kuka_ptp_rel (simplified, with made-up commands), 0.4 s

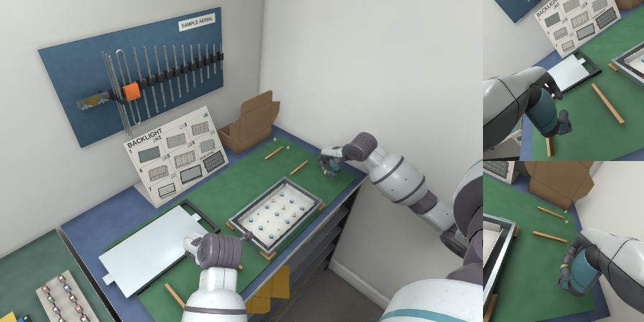R joints 6 33 13 118 20 -82 27, 549 -489 907, 0 0 -100, 92 -40 0, 0, tips 24 43 133, 27 70 136, 9 55 80. L joints 29 39 -29 127 21 -88 43, 575 183 950, 0 -1 -100, -100 1 0, 16, tips 24 -33 133, 26 -84 135, 8 -55 93. Torso joints 550. Base. Camera 162 448 1783, 52 -54 -65, -71 -70 1

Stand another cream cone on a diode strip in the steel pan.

R: PTP_REL {A1 3.64, A2 -5.79, A3 -9.29, A4 4.75, A5 -10.99, A6 -7.02, A7 7.49}
L: GRIP(15.9)
